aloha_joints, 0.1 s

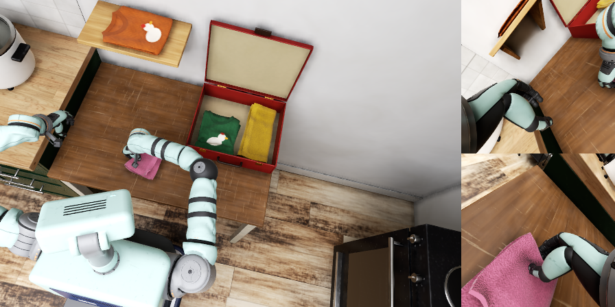R joints 103 15 -94 73 114 -59 13, 469 126 817, -5 -30 -95, 16 94 -30, 9, tips 13 31 102, 17 51 103, 4 55 103. L joints 42 111 -13 131 109 -76 74, 438 323 1043, 1 0 -100, -100 0 -1, 32, tips 13 -17 104, 18 -62 105, 3 -61 105. Torso joints 188. Base. Camera 75 -221 2036, 40 -2 -92, 23 -96 12
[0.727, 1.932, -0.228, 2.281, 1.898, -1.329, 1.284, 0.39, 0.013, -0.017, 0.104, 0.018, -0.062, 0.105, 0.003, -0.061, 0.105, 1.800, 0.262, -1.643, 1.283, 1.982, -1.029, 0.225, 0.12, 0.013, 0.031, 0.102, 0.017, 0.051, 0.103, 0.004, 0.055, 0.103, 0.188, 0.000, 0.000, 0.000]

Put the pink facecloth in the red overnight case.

[0.729, 1.924, -0.226, 2.280, 1.898, -1.339, 1.287, 0.40, 0.013, -0.017, 0.105, 0.018, -0.062, 0.105, 0.003, -0.061, 0.105, 1.804, 0.247, -1.650, 1.261, 2.006, -1.062, 0.225, 0.00, 0.016, 0.049, 0.095, 0.017, 0.039, 0.099, 0.004, 0.050, 0.101, 0.188, 0.000, 0.000, 0.000]
